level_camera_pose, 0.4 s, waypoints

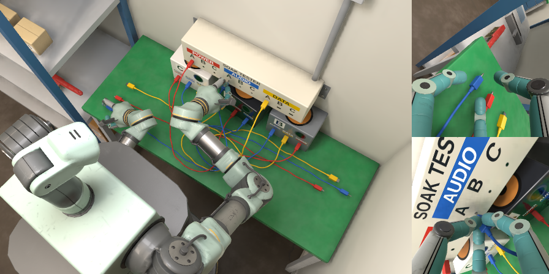R 20 1147 646, 48 50 72, -27 86 -42, 5, tips 0 -6 146, 11 5 146, -13 5 146. L -404 1328 658, -66 58 49, -46 -82 34, 44, tips 0 30 146, 26 -15 146, -26 -15 147. Base. Camera 1372, -3 93 38, 100 3 0
R505787412548550572473586458005t500500500i500500500m500500500 L399832414434558549454418534044t500500500i500500500m500500500 B500500500

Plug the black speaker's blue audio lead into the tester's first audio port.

R504787412548550572472586458000t500507496i486493492m514494492 L399832415435557549454418534044t500501500 B501500500
